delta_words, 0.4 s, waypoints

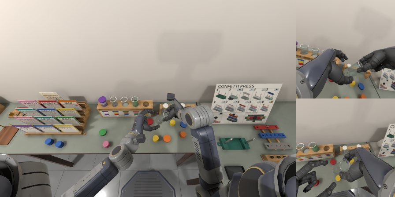R 94 524 297, -51 86 4, 44 22 87, 37, tips 15 19 124, 24 72 126, 6 72 125, -10 42 56, -22 42 51. L 32 528 278, 78 49 40, 35 20 -92, 61, tips 15 -9 124, 24 -84 125, 7 -85 125, -10 -40 66, -21 -39 59. Base. Head 0 52. Camera 1588, 0 79 61, 100 0 0

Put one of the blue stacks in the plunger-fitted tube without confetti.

R right 4 up 1 away 1 tipaway 1 ccw 4 tipright 4 close 14t501515497i499492499m500495499r500500500l501499501 L left 47 down 9 away 1 tipnear 4 cw 5 tipleft 15t500500500i500500500m500500500r500500500l500500500 E500500
